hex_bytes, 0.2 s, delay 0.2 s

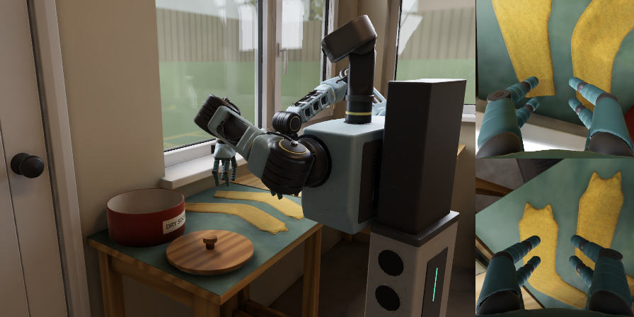R 147 390 1156, 0 100 0, -88 0 -47, 44, tips 19 -29 131, 19 31 131, -19 31 131, -19 -31 131. L -47 390 1296, 0 100 0, -30 0 -96, 44, tips 19 29 131, 19 -32 132, -19 -32 132, -19 31 132. Base. Camera 466, 0 24 97, 100 1 0

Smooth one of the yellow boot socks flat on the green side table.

8067FC8038027F981EDA28008827DA8007377C18007377C18008C97C18047F5808800800800D1A8007837DA8008947CD8008947CD8007677CE800800800
